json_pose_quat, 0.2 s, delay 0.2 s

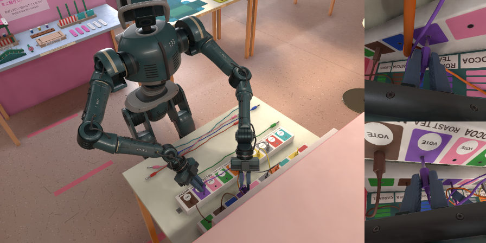R 547 -136 88, 54 31 -78, -50 87 0, 13. L 657 0 86, 48 -40 -78, 66 75 3, 13. Base. Camera 1120 -528 1119, -63 37 -68, 58 81 -9
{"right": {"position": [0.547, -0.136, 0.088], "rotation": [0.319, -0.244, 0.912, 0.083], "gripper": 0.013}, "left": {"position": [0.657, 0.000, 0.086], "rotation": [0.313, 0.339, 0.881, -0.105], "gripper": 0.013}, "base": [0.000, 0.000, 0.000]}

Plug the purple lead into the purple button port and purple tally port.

{"right": {"position": [0.544, -0.139, 0.062], "rotation": [0.310, -0.244, 0.915, 0.082], "gripper": 0.000}, "left": {"position": [0.654, 0.003, 0.060], "rotation": [0.302, 0.340, 0.885, -0.100], "gripper": 0.000}}
